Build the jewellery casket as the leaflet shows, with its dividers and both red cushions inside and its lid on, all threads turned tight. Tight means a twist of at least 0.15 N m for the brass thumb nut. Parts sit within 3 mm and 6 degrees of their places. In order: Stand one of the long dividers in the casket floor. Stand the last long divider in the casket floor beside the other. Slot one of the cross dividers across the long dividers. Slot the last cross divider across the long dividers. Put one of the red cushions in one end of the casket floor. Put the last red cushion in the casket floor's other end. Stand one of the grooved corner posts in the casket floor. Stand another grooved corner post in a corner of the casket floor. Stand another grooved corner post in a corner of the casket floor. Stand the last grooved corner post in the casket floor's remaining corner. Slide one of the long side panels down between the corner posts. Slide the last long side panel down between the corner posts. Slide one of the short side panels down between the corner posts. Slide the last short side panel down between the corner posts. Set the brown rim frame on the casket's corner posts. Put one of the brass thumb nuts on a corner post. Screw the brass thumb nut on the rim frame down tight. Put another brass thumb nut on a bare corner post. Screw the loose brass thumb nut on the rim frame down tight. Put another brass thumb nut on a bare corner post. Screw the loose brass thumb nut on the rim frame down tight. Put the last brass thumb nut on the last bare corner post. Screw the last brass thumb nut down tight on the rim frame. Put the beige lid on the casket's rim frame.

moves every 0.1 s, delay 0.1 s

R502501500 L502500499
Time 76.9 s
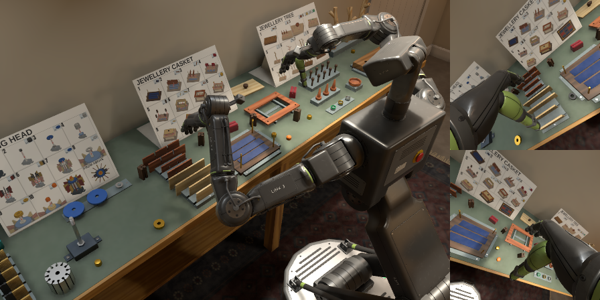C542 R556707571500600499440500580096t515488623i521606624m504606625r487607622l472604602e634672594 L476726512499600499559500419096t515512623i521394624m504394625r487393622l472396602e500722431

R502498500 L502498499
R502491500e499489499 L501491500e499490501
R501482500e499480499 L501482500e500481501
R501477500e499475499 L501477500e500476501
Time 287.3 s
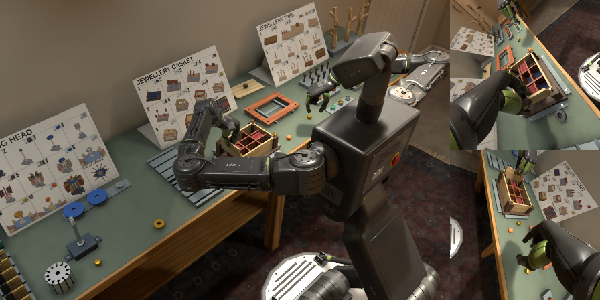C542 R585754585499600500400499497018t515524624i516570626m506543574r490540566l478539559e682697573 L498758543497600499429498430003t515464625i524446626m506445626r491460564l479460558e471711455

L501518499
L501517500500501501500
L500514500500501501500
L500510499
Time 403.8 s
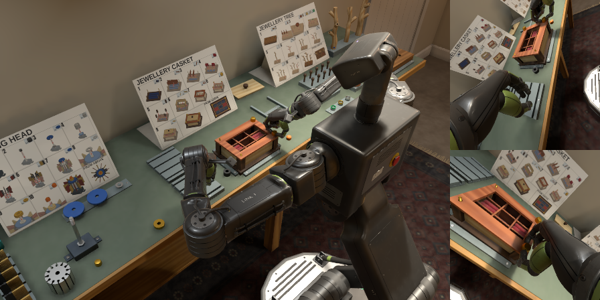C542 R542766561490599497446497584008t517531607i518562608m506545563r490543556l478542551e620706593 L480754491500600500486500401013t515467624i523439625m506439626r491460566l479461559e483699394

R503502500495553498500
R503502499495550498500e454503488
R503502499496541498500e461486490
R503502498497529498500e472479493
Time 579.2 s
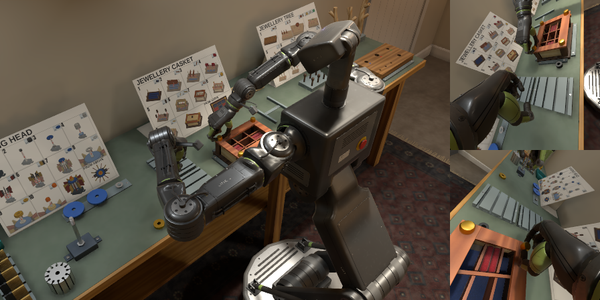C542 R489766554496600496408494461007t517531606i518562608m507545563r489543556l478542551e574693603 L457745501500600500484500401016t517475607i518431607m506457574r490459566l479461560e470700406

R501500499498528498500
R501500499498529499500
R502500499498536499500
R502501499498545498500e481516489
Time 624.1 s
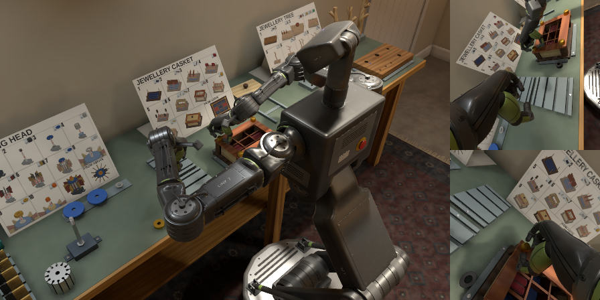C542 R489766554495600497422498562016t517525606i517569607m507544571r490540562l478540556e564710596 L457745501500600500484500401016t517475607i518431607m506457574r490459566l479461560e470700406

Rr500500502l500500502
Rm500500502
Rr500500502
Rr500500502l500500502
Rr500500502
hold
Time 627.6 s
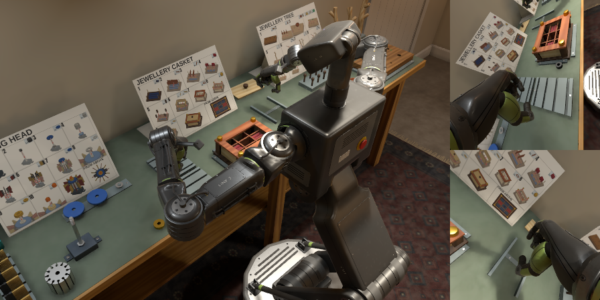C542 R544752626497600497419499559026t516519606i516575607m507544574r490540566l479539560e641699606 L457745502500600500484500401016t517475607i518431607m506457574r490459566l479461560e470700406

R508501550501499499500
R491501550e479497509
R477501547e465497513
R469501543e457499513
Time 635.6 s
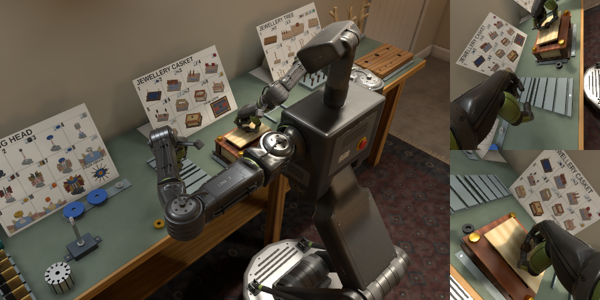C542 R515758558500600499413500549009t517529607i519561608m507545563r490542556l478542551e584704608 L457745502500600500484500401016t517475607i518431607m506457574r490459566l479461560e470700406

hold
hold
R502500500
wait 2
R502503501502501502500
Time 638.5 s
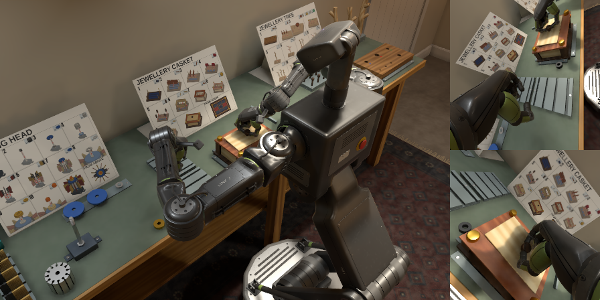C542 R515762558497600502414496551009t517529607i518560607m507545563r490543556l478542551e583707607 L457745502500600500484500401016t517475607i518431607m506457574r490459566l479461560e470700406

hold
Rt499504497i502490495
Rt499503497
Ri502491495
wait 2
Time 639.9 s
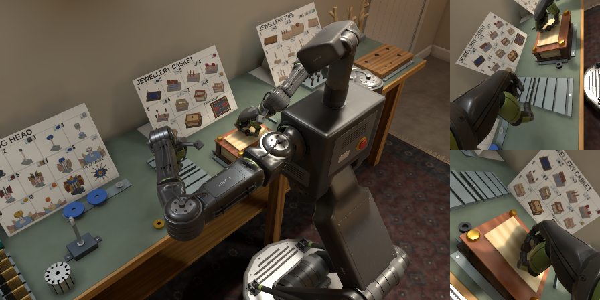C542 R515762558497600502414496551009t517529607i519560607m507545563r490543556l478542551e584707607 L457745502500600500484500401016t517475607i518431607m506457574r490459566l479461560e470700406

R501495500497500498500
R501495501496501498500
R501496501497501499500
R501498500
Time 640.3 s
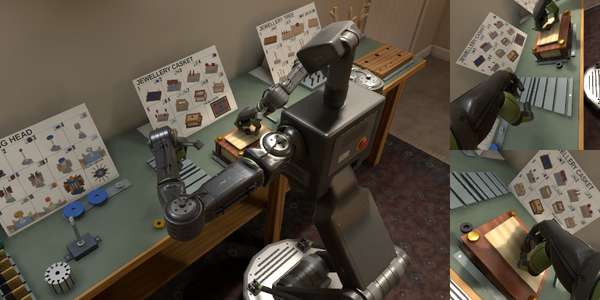C542 R516760558500600498414501551009t517529607i519560607m507545563r490543556l478542551e585706608 L457745502500600500484500401016t517475607i518431607m506457574r490459566l479461560e470700406

hold
hold
hold
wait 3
R501501500499500499500
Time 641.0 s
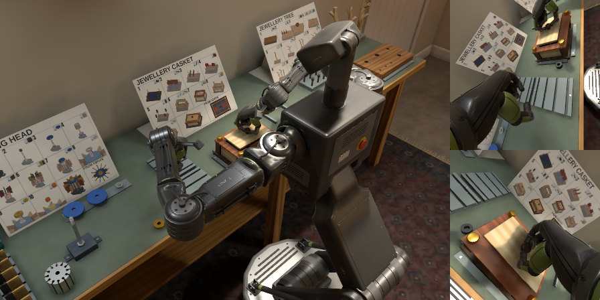C542 R515760558500600498414501551009t517529607i519560607m507545563r490543556l478542551e584706608 L457745502500600500484500401016t517475607i518431607m506457574r490459566l479461560e470700406

hold
R501502500
R501504500
R501505500
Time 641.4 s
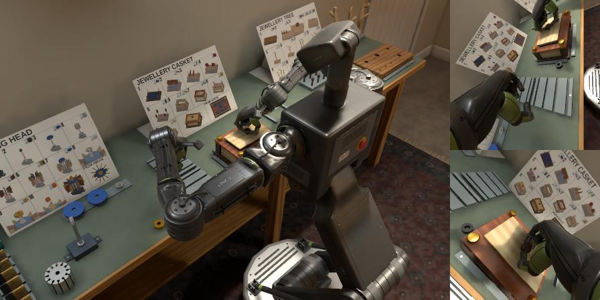C542 R515761558501600497414502551009t517529607i519560607m507545563r490543556l478542551e584706608 L457745502500600500484500401016t517475607i518431607m506457574r490459566l479461560e470700406

R501504500
R502504500
R502505500
R501505500
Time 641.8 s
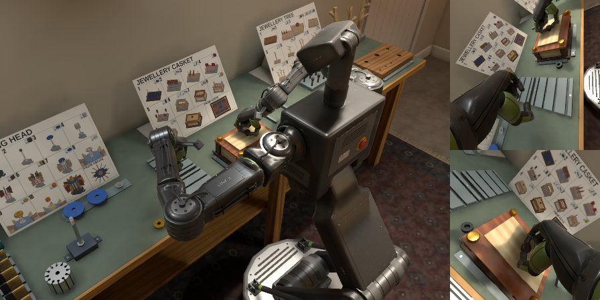C542 R515763558501600497414502551009t517529607i519560607m507545563r490543556l478542551e585707607 L457745502500600500484500401016t517475607i518431607m506457574r490459566l479461560e470700406

R501504500
R501503500
R501503500
hold
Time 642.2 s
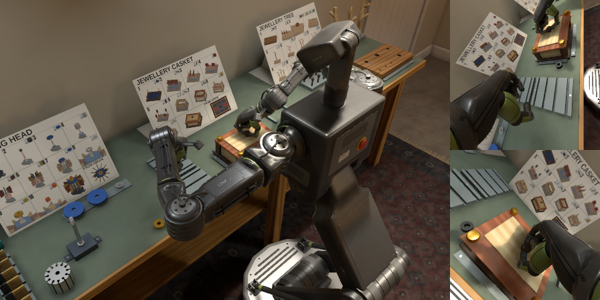C542 R515763558501600497414502551009t517528607i519560607m507545563r490543556l478542551e585708607 L457745502500600500484500401016t517475607i518431607m506457574r490459566l479461560e470700406

R501500500t500504497i501490495
Rt500505497
hold
Ri502490495
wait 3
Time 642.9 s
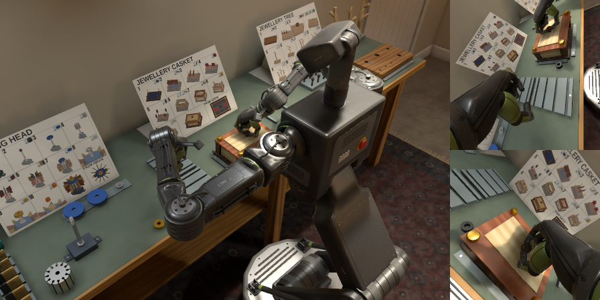C542 R515763558501600497414502551009t517529607i519560607m507545563r490543556l478542551e585708607 L457745502500600500484500401016t517475607i518431607m506457574r490459566l479461560e470700406

Rt500503497i502491495
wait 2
Rt500501499i500495498
Rt500501500i499500500
Rt500498500i500502500
Rt500496500i500504500
Rt499493500i499509500m500499503r500499502l500499501
Rt499493500i498509500m500499507r500498504l501497503
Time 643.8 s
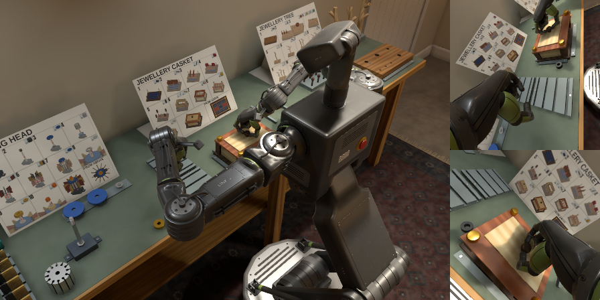C542 R515763558501600497414502551016t517524608i518566608m507545563r490543557l478541551e585708607 L457745502500600500484500401016t517475607i518431607m506457574r490459566l479461560e470700406

Rt500499499i499505500m500498507r500499503l501498505
Rm500499507r500499506
Rm500500505l500500502
Rr500499505l500500502
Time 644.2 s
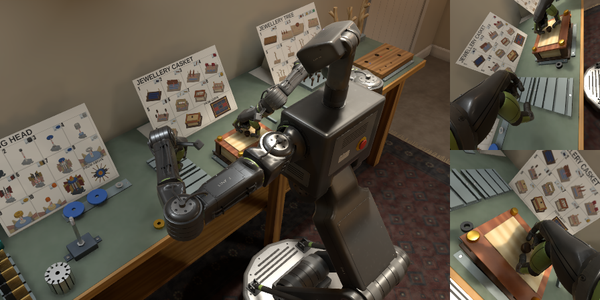C542 R515763558501600497414502551019t517523607i517571608m507543573r490541563l479539556e585708607 L457745502500600500484500401016t517475607i518431607m506457574r490459566l479461560e470700406

Rr500500502
Rr500500502l500500502
hold
R502496500l500500502
R502487500
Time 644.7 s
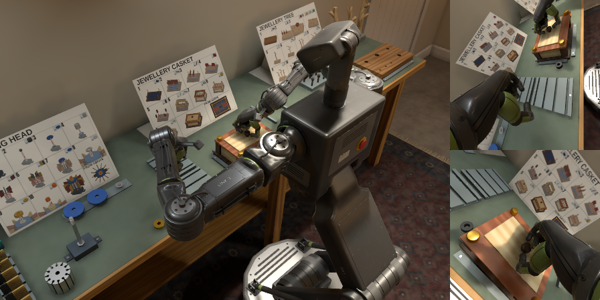C542 R515763558501600497414502551019t517523607i517571608m507544574r490540566l478539558e585708607 L457745502500600500484500401016t517475607i518431607m506457574r490459566l479461560e470700406

R501475500
R501464500
R505458503e505471504
R513457510500499500500e517468505
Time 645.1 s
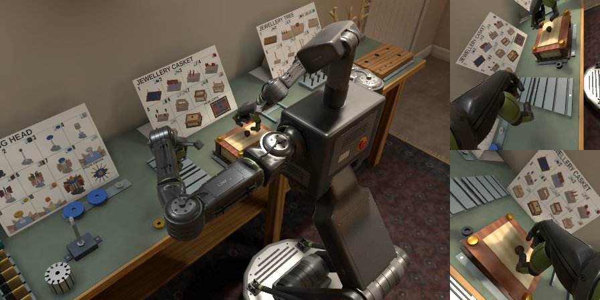C542 R515751558501600497414502551019t517523607i517571608m507544574r490540566l478539559e585699608 L457745502500600500484500401016t517475607i518431607m506457574r490459566l479461560e470699406

R521465519501499501500
R530479528501499501500
R536491534
R538498536501499500500
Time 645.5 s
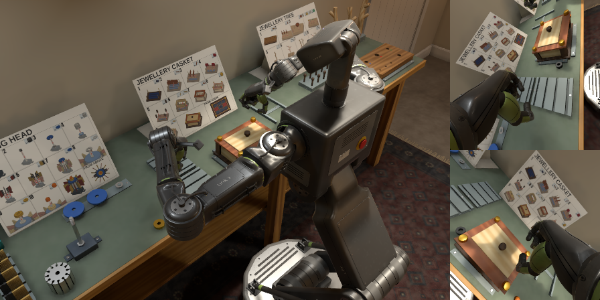C542 R525738568500600498414501550019t517523607i517571608m507544574r490540566l478539559e605694612 L457745502500600500484500401016t517475607i518431607m506457574r490459566l479461560e470699406

R538501536
R538501535501499500500
R535501533
R531501530501499500500
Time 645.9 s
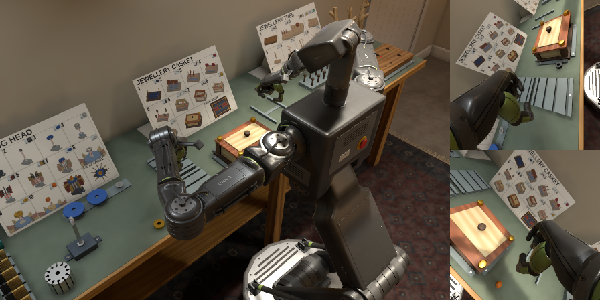C542 R541737583500600499413500549019t517523607i517571608m507544574r490540566l478539559e633696609 L457745502500600500484500401016t517475607i518431607m506457574r490459566l479461560e470699406

R525501524
R518501517
R510501510
R504501504
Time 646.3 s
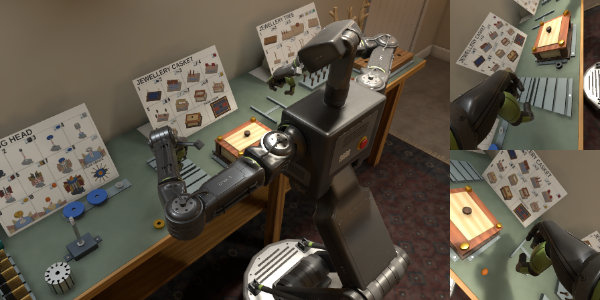C542 R550737593500600500412500548019t517523607i517571608m507544574r490540566l478539559e646697604 L457745502500600500484500401016t517475607i518431607m506457574r490459566l479461560e470699406

hold
hold
hold
hold
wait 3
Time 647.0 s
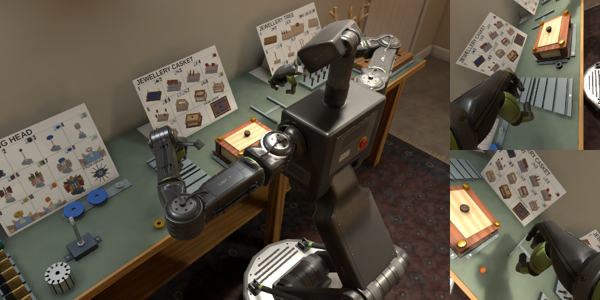C542 R551737593500600500412500548019t517523607i517571608m507544574r490540566l478539559e646697604 L457745502500600500484500401016t517475607i518431607m506457574r490459566l479461560e470699406

hold
R500502500
hold
hold
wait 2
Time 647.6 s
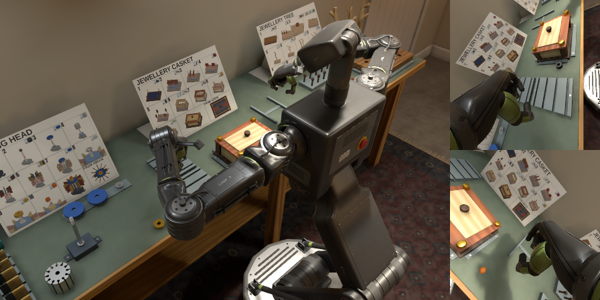C542 R550738593500600500412500548019t517523607i517571608m507544574r490540566l478539559e646697604 L457745502500600500484500401016t517475607i518431607m506457574r490459566l479461560e470699406

hold
hold
hold
hold
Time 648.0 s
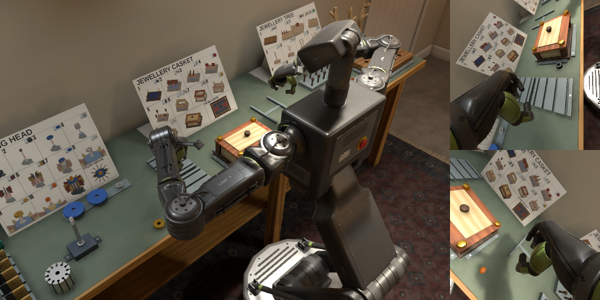C542 R550738593500600500412500548019t517523607i517571608m507544574r490540566l478539559e646697604 L457745502500600500484500401016t517475607i518431607m506457574r490459566l479461560e470699406

hold
hold
hold
hold
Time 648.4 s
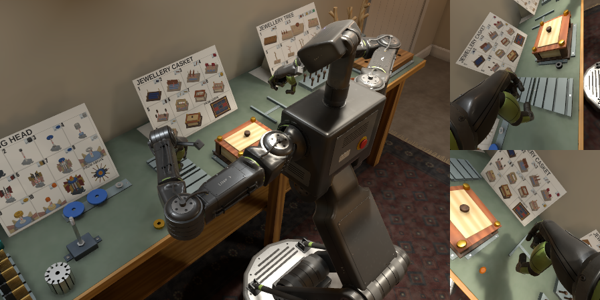C542 R550738593500600500412500548019t517523607i517571608m507544574r490540566l478539559e646697604 L457745502500600500484500401016t517475607i518431607m506457574r490459566l479461560e470699406

done
